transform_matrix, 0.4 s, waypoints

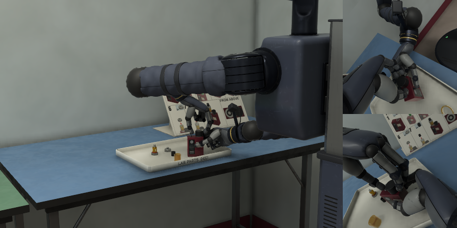R 510 -3 51, 54 73 -42, 80 -60 0, 23, tips 15 27 124, 23 65 126, 6 65 125, -10 43 56, -22 42 51. L 507 -5 100, 0 0 -100, 48 88 0, 34, tips 15 -22 124, 24 -71 125, 6 -71 125, -10 -40 66, -22 -39 59. Base. Camera -810 1141 532, 77 -60 -21, -62 -79 -2
right matrix: 0.255 0.803 0.539 0.510 0.339 -0.596 0.728 -0.003 0.906 -0.002 -0.424 0.051; gripper: 0.023; thumb: 0.015 0.027 0.124; index: 0.023 0.065 0.126; middle: 0.006 0.065 0.125; ring: -0.010 0.043 0.056; little: -0.022 0.042 0.051
left matrix: -0.875 0.484 0.002 0.507 0.484 0.875 0.000 -0.005 -0.002 0.001 -1.000 0.100; gripper: 0.034; thumb: 0.015 -0.022 0.124; index: 0.024 -0.071 0.125; middle: 0.006 -0.071 0.125; ring: -0.010 -0.040 0.066; little: -0.022 -0.039 0.059
base: 0.000 0.000 0.000

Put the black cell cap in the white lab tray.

right matrix: 0.254 0.803 0.540 0.510 0.339 -0.596 0.727 -0.003 0.906 -0.002 -0.424 0.051; gripper: 0.008; thumb: 0.019 0.059 0.112; index: 0.021 0.046 0.119; middle: 0.005 0.054 0.120; ring: -0.010 0.042 0.056; little: -0.021 0.041 0.051
left matrix: -0.564 0.826 0.001 0.506 0.826 0.564 0.002 -0.006 0.001 0.002 -1.000 0.101; ring: -0.010 -0.041 0.065; little: -0.021 -0.040 0.059
